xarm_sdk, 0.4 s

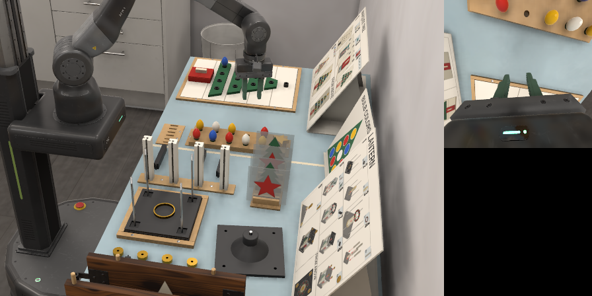R 588 131 86, -1 1 -100, -95 -30 0, 36. Base. Camera 760 -1529 1041, -13 81 -57, 98 17 2
arm.set_servo_cartesian([588.4, 130.8, 85.7, 179.8, 0.4, -72.6])
arm.set_gripper_position(275)
base.move(0.0, 0.0, 0.0)

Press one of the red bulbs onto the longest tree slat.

arm.set_servo_cartesian([631.3, 37.7, 81.4, 179.8, 0.1, -67.4])
